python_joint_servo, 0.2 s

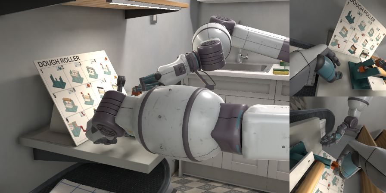R joints 142 3 -96 110 27 -64 17, 687 343 1046, 93 -1 -37, 2 100 1, 8, tips 21 38 152, 23 78 154, 9 56 78. L joints 112 88 -80 96 134 -49 24, 697 469 923, -6 -86 -51, -95 -10 28, 24, tips 22 -36 153, 30 -80 155, 6 -80 155. Torso joints 282. Base. Camera 235 1229 1249, 43 -87 -23, -90 -44 0
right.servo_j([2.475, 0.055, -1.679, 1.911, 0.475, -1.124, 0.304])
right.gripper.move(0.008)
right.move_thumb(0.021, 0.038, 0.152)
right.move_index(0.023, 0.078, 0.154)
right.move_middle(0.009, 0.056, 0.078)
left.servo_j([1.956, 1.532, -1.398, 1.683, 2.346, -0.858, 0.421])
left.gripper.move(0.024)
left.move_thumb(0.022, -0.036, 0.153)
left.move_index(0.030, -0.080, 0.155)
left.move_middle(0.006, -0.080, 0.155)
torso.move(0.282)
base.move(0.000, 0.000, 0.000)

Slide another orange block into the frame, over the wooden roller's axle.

right.servo_j([2.463, 0.057, -1.676, 1.908, 0.467, -1.117, 0.313])
right.gripper.move(0.000)
right.move_thumb(0.024, 0.060, 0.146)
right.move_index(0.027, 0.058, 0.147)
left.move_thumb(0.022, -0.036, 0.154)
left.move_middle(0.006, -0.080, 0.154)
